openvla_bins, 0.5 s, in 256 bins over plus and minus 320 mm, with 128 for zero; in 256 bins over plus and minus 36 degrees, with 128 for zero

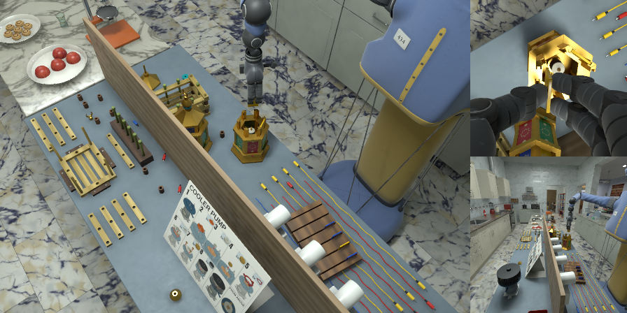R 69 -227 1496, 3 63 77, 11 77 -63, 0, tips 0 -11 176, 15 11 178, -15 10 178. Base. Camera 2202, 0 -56 -83

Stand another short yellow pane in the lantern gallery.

126 131 137 128 128 129 0 128 128 128 128 128 128 128 128 128 128 128 128
